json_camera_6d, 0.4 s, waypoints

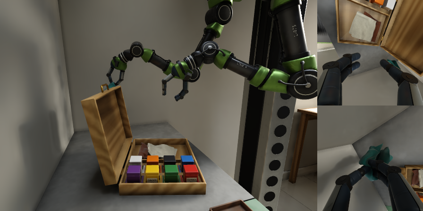R -259 -125 955, -34 91 24, 94 35 0, 0, tips 0 -7 145, 12 4 147, -12 6 146. L 57 -49 751, -38 85 35, -92 -31 -24, 45, tips 0 32 146, 12 -30 147, -12 -31 147. Base. Camera 399, 0 -98 -22
{"right": {"position": [-0.259, -0.125, 0.955], "rotation": [0.086, -0.221, 0.971, 0.938, 0.348, -0.004], "gripper": 0.000, "thumb": [0.000, -0.007, 0.145], "index": [0.012, 0.004, 0.147], "middle": [-0.012, 0.006, 0.146]}, "left": {"position": [0.057, -0.049, 0.751], "rotation": [0.096, 0.415, -0.905, -0.918, -0.314, -0.242], "gripper": 0.045, "thumb": [0.000, 0.032, 0.146], "index": [0.012, -0.030, 0.147], "middle": [-0.012, -0.031, 0.147]}, "base": [0.000, 0.000, 0.000]}

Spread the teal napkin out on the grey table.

{"right": {"position": [-0.259, -0.125, 0.955], "rotation": [0.086, -0.221, 0.972, 0.937, 0.348, -0.004], "gripper": 0.000, "thumb": [0.000, 0.009, 0.137], "index": [0.012, -0.009, 0.140], "middle": [-0.012, -0.006, 0.141]}, "left": {"position": [0.057, -0.049, 0.751], "rotation": [0.100, 0.413, -0.905, -0.918, -0.314, -0.244], "gripper": 0.045, "thumb": [0.000, 0.032, 0.146], "index": [0.012, -0.030, 0.147], "middle": [-0.012, -0.031, 0.147]}, "base": [0.000, 0.000, 0.000]}
